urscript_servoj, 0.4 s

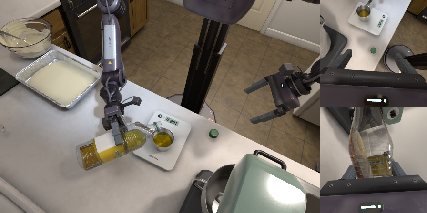R joints 58 25 -99 56 30 16 -3, 713 -13 148, 68 73 -2, 13 -10 99, 71. L joints 109 97 -109 123 -62 20 56, 408 288 234, 25 -53 -81, -91 -42 0, 110. Torso joints 884. Camera 898 197 750, -52 -25 -82, -50 87 5
servoj([1.0113, 0.4340, -1.7248, 0.9819, 0.5317, 0.2852, -0.0594]) # right
rq_move(90) # right
servoj([1.9018, 1.6947, -1.8952, 2.1509, -1.0814, 0.3466, 0.9754]) # left
rq_move(0) # left
set_torso([0.884])

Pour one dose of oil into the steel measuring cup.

servoj([1.0285, 0.4894, -1.7610, 1.0680, 0.5483, 0.2503, -0.0090]) # right
rq_move(98) # right
servoj([1.9036, 1.6965, -1.8930, 2.1545, -1.0841, 0.3465, 0.9774]) # left
